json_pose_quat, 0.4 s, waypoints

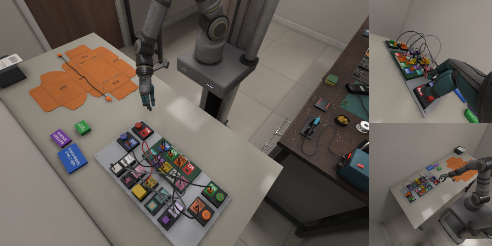R 456 38 116, 11 40 -91, 82 48 31, 13, tips 13 22 104, 13 57 105, 6 37 62. Base. Camera 748 437 696, -45 -36 -82, -67 74 5
{"arm": {"position": [0.456, 0.038, 0.116], "rotation": [0.047, -0.466, -0.860, -0.204], "gripper": 0.013, "thumb": [0.013, 0.022, 0.104], "index": [0.013, 0.057, 0.105], "middle": [0.006, 0.037, 0.062]}, "base": [0.000, 0.000, 0.000]}

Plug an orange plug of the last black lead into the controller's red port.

{"arm": {"position": [0.485, -0.141, 0.091], "rotation": [0.181, -0.608, -0.727, -0.263], "gripper": 0.012, "middle": [0.006, 0.036, 0.062]}}
